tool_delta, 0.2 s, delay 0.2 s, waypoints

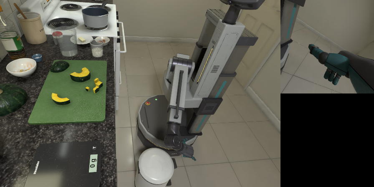R 408 1042 542, 14 99 6, 99 -14 -9, 0, tips 100 56 75, 19 32 102, 6 34 100, -9 33 99, -29 101 98. Camera 1503, 7 69 72, 100 -10 0

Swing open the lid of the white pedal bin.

R497494539501501501500t500500500i500500500m499500500r500501501l501500500
